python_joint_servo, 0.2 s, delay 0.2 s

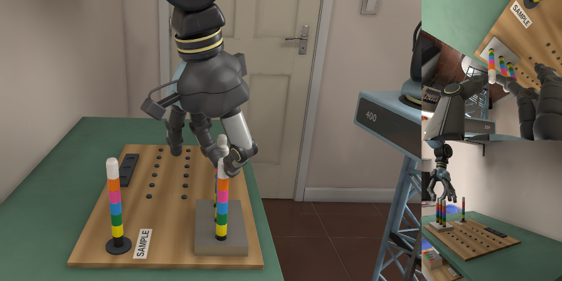R joints -39 27 -30 115 9 57 69, 547 109 180, -25 -14 -96, 42 -91 2, 10, tips 0 -17 174, 30 97 175, 0 16 177, -30 97 176. Torso joints 507. Camera 679 599 425, -20 -90 -39, -98 21 3
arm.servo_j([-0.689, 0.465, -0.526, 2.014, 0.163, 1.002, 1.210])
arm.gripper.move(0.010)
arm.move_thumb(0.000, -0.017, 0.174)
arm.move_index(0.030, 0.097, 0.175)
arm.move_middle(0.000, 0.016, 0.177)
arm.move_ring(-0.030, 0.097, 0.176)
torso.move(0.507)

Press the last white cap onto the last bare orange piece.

arm.servo_j([-0.685, 0.478, -0.521, 2.019, 0.171, 0.984, 1.206])
arm.gripper.move(0.000)
arm.move_thumb(0.000, 0.014, 0.158)
arm.move_index(0.030, 0.095, 0.176)
arm.move_middle(0.000, -0.031, 0.147)
arm.move_ring(-0.030, 0.095, 0.177)
torso.move(0.505)
